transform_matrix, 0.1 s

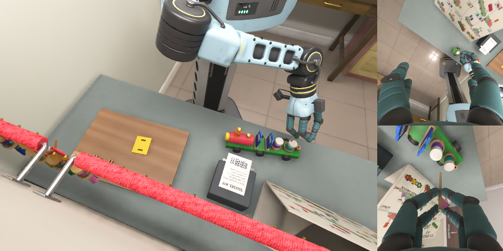R 503 40 941, 55 19 -82, -35 94 -2, 1, tips 19 -8 132, 19 9 131, -19 7 131, -19 -6 131. L 539 207 1261, 0 0 -100, 0 -100 0, 112, tips 19 66 131, 19 -66 131, -19 -66 131, -19 66 131. Base. Camera 694 -369 1463, -49 14 -86, 23 97 3
right matrix: -0.760 -0.354 0.545 0.503 -0.301 0.935 0.188 0.040 -0.576 -0.021 -0.817 0.941; gripper: 0.001; thumb: 0.019 -0.008 0.132; index: 0.019 0.009 0.131; middle: -0.019 0.007 0.131; ring: -0.019 -0.006 0.131
left matrix: 1.000 0.000 -0.001 0.539 0.000 -1.000 0.000 0.207 -0.001 0.000 -1.000 1.261; gripper: 0.112; thumb: 0.019 0.066 0.131; index: 0.019 -0.066 0.131; middle: -0.019 -0.066 0.131; ring: -0.019 0.066 0.131
base: 0.000 0.000 0.000

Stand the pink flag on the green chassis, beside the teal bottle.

right matrix: -0.752 -0.372 0.545 0.508 -0.312 0.928 0.204 0.090 -0.581 -0.017 -0.814 0.906; gripper: 0.000; thumb: 0.019 -0.003 0.129; index: 0.018 0.002 0.128; middle: -0.019 0.001 0.128; ring: -0.019 0.000 0.128
left matrix: 1.000 0.000 -0.002 0.539 0.000 -1.000 0.001 0.208 -0.002 -0.001 -1.000 1.261
